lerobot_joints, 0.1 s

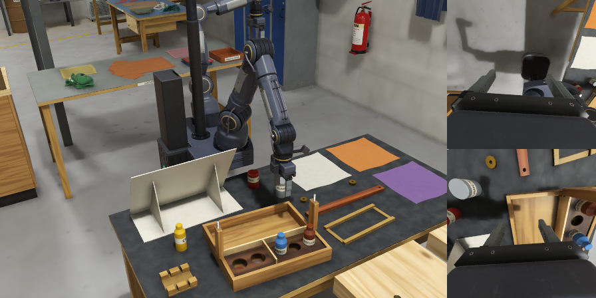R joints 52 9 -36 115 6 38 -89, 86 -551 154, 0 -1 -100, -4 -100 1, 72. L joints -8 8 3 73 -21 103 7, 408 272 482, 0 0 -100, 0 -100 0, 110. Torso joints 590. Base. Camera -620 -1711 1060, 33 81 -48, 92 -40 -4
{"right_j1.pos": 52.0, "right_j2.pos": 8.6, "right_j3.pos": -36.3, "right_j4.pos": 114.6, "right_j5.pos": 6.2, "right_j6.pos": 37.9, "right_j7.pos": -88.9, "right_grip.pos": 66, "left_j1.pos": -7.9, "left_j2.pos": 7.6, "left_j3.pos": 3.2, "left_j4.pos": 73.1, "left_j5.pos": -20.6, "left_j6.pos": 102.6, "left_j7.pos": 7.1, "left_grip.pos": 100, "t1.pos": 590.5, "forward.pos": 0.0, "left.pos": 0.0, "turn_left.pos": 0.0}

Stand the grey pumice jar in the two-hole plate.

{"right_j1.pos": 44.3, "right_j2.pos": 4.1, "right_j3.pos": -35.6, "right_j4.pos": 121.8, "right_j5.pos": -2.4, "right_j6.pos": 34.8, "right_j7.pos": -75.3, "right_grip.pos": 66, "left_j1.pos": -7.8, "left_j2.pos": 7.6, "left_j3.pos": 3.2, "left_j4.pos": 73.0, "left_j5.pos": -20.6, "left_j6.pos": 102.6, "left_j7.pos": 7.1, "left_grip.pos": 100, "t1.pos": 590.5, "forward.pos": 0.1, "left.pos": 0.0, "turn_left.pos": 0.0}
